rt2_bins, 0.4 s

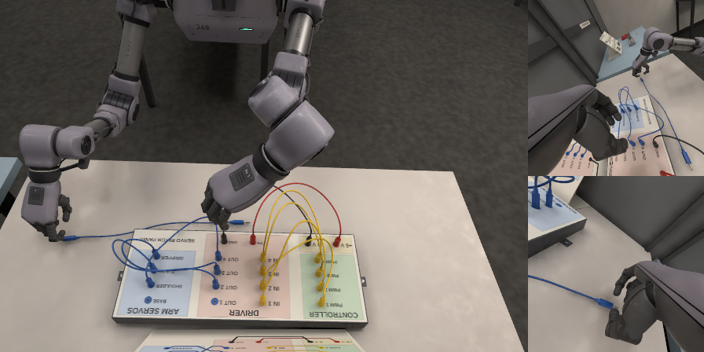R 594 -369 40, 0 0 -100, 100 -8 0, 11, tips 16 28 108, 23 65 110, 5 43 74, -11 40 66, -27 37 60. L 652 51 265, -10 -5 -99, -35 94 -1, 31, tips 15 -24 124, 23 -70 125, 5 -70 125, -13 -71 122, -33 -71 109. Base. Camera 1026 95 839, -61 3 -79, -1 100 4

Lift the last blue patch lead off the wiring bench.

0 137 129 108 128 128 128 223 128 128 128 128 128 128 128 128 128 128 128 128 128 128 128 128 128 128 128 128 128 172 128 128 128 128 128 128 128 128 128 128 128 128 128 128 128 128 128 128
